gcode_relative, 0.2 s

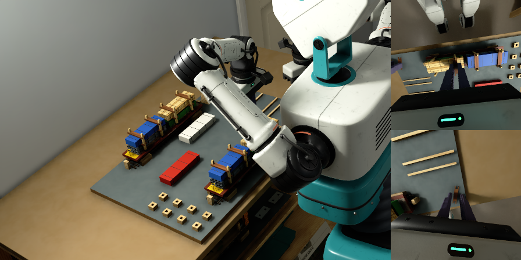R 313 -308 43, 0 0 -100, -42 -91 0, 25. L 346 -38 133, 0 0 -100, 6 100 0, 12. Base. Camera -486 1152 1203, 53 -61 -58, -81 -56 -15

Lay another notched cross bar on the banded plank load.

T2 G91 G1 X-0.5 Y0.0 Z-2.6 A0.0 B0.0 C0.0 S0.0
